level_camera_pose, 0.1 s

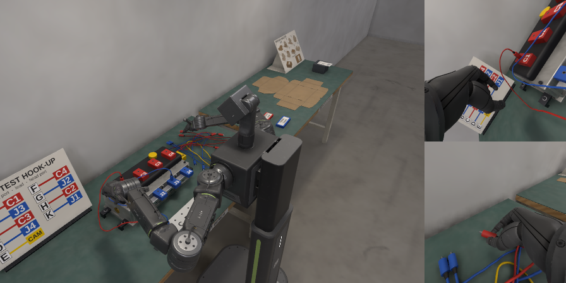R -165 1078 1628, -61 79 9, 14 0 99, 3, tips 14 29 105, 13 51 105, 6 38 53, -8 36 47, -18 35 42. L -378 901 885, -31 95 8, 57 26 -78, 15, tips 12 -20 105, 13 -59 105, 5 -36 62, -8 -34 55, -18 -33 50. Base. Camera 1137, 0 58 82, 100 -1 0
R459769657439579509514500599003t500500500i500500500m500500500r500500500l500500500 L406725471469595508557526422015t500500500i500500500m500500500r500500500l500500500 B500500500

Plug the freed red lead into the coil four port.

R459762657440580507508498600000t501512497i501488496m500500501 L405725471469595508557526422014l500500499
